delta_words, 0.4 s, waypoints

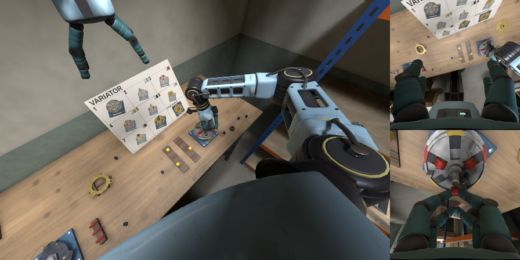R 88 523 371, 40 91 -11, 27 0 96, 9, tips 18 -12 131, 19 13 131, -19 4 130, -19 -7 130. L -188 165 303, 0 100 0, 89 0 45, 112, tips 19 66 131, 19 -66 131, -19 -66 131, -19 66 131. Base. Camera 619, 0 83 55, 100 0 0

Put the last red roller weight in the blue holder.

R down 18 tipaway 0 close 9t500504498i500493498m500494498r500505497 L right 0 tipaway 0 B500500500
